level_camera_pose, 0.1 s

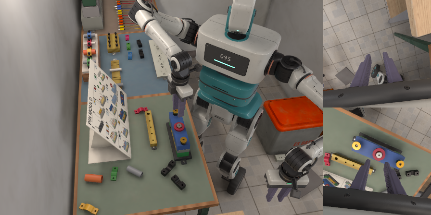R 71 899 829, 0 100 0, 41 0 -91, 36. L 425 1022 497, 0 100 0, -100 0 0, 31. Base. Camera 1110, 0 73 69, 100 0 0
R518725457500600500541500409036 L606756374500600500400500500031 B500500500

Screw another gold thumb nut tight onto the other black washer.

R518724458500600500541500409036
